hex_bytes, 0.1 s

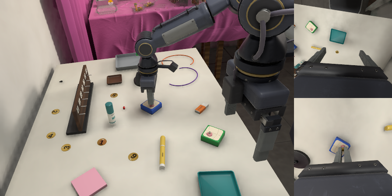R -30 549 725, 0 100 0, -11 0 -99, 7. L 153 329 327, 0 100 0, 14 0 -99, 110. Base. Camera 598, -5 59 80, 100 8 0

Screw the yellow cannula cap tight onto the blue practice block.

8008008007FF802A97F4F800800800800800800000800800800
